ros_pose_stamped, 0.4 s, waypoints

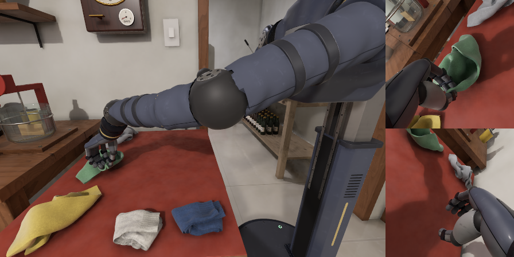R 452 -249 908, 0 -9 -100, 100 0 0, 40, tips 15 20 125, 21 74 126, 4 75 126, -12 75 121, -28 76 110. L 702 15 848, 3 -2 -100, -88 47 -3, 2, tips 16 -40 123, 21 -57 125, 4 -58 124, -12 -53 122, -28 -55 109. Base. Camera 417 548 1161, -1 -94 -35, -100 2 -3
right_pose: {position: {x: 0.4518, y: -0.2495, z: 0.9084}, orientation: {x: 0.706, y: 0.707, z: -0.030, w: 0.031}}
right_gripper: {position: 0.0397}
right_thumb: {thumb_x: 0.0150, thumb_y: 0.0197, thumb_z: 0.1245}
right_index: {index_x: 0.0208, index_y: 0.0741, index_z: 0.1257}
right_middle: {middle_x: 0.0039, middle_y: 0.0747, middle_z: 0.1257}
right_ring: {ring_x: -0.0122, ring_y: 0.0751, ring_z: 0.1215}
right_little: {little_x: -0.0275, little_y: 0.0764, little_z: 0.1097}
left_pose: {position: {x: 0.7018, y: 0.0152, z: 0.8481}, orientation: {x: -0.516, y: 0.857, z: -0.015, w: 0.008}}
left_gripper: {position: 0.0022}
left_thumb: {thumb_x: 0.0163, thumb_y: -0.0403, thumb_z: 0.1226}
left_index: {index_x: 0.0209, index_y: -0.0573, index_z: 0.1251}
left_middle: {middle_x: 0.0037, middle_y: -0.0577, middle_z: 0.1243}
left_ring: {ring_x: -0.0122, ring_y: -0.0528, ring_z: 0.1219}
left_little: {little_x: -0.0278, little_y: -0.0549, little_z: 0.1094}
base: {forward: 0.0000, left: 0.0000, turn_left: 0.000}

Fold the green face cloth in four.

right_pose: {position: {x: 0.4518, y: -0.2495, z: 0.9082}, orientation: {x: 0.706, y: 0.707, z: -0.030, w: 0.031}}
right_gripper: {position: 0.0400}
right_thumb: {thumb_x: 0.0151, thumb_y: 0.0194, thumb_z: 0.1246}
right_index: {index_x: 0.0207, index_y: 0.0743, index_z: 0.1257}
right_middle: {middle_x: 0.0040, middle_y: 0.0747, middle_z: 0.1252}
right_little: {little_x: -0.0275, little_y: 0.0765, little_z: 0.1097}
left_pose: {position: {x: 0.6970, y: 0.0142, z: 0.8567}, orientation: {x: -0.515, y: 0.857, z: -0.017, w: 0.012}}
left_gripper: {position: 0.0000}
left_thumb: {thumb_x: 0.0162, thumb_y: -0.0480, thumb_z: 0.1195}
left_index: {index_x: 0.0205, index_y: -0.0503, index_z: 0.1227}
left_middle: {middle_x: 0.0039, middle_y: -0.0557, middle_z: 0.1235}
